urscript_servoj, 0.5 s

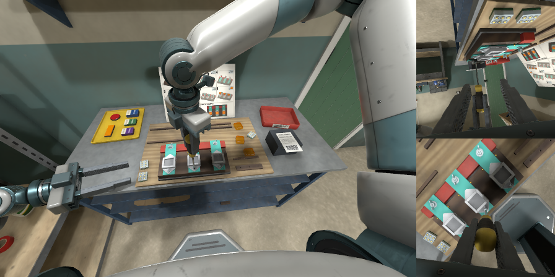R joints 124 13 -107 123 113 -66 155, 414 17 211, 3 1 -100, -81 -58 -3, 29. L joints -31 57 24 138 -61 49 -57, 374 239 155, 33 -91 -26, 94 34 -1, 54. Torso joints 631. Base. Camera 130 -6 574, 65 -7 -75, -11 -99 0
servoj([2.1560, 0.2192, -1.8691, 2.1421, 1.9688, -1.1541, 2.7038]) # right
rq_move(197) # right
servoj([-0.5390, 1.0020, 0.4198, 2.4041, -1.0559, 0.8572, -0.9944]) # left
rq_move(147) # left
set_torso([0.631])
set_base([0.000, 0.000, 0.0000])

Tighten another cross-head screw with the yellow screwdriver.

servoj([2.1349, 0.2725, -1.7598, 2.1075, 2.0346, -1.2854, 2.3116]) # right
rq_move(214) # right
servoj([-0.5382, 1.0032, 0.4186, 2.4053, -1.0575, 0.8556, -0.9928]) # left
set_base([0.000, 0.000, -0.0003])
